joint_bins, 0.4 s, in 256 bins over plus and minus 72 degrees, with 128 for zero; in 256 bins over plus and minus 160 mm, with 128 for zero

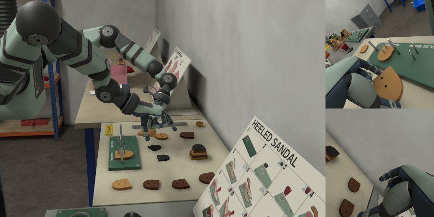R joints 144 42 28 132 35 39 -20, 511 -227 164, 33 -1 -95, 95 0 33, 49, tips 12 -3 104, 13 82 105, 5 36 62, -8 34 55. L joints 108 7 32 67 -3 -66 -99, 496 38 66, -17 6 -98, 44 90 -2, 41, tips 12 -1 104, 13 -71 105, 5 -38 53, -8 -36 47. Torso joints 691. Base. Camera 392 -1196 553, 12 94 -31, 99 -13 1

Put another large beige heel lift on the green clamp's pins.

128 128 128 128 128 128 128 156 128 128 128 128 128 128 128 128 128 128 128 128 139 108 112 137 111 110 100 81 128 128 128 128 128 128 128 128 128 128 128 128 128 128 128 128
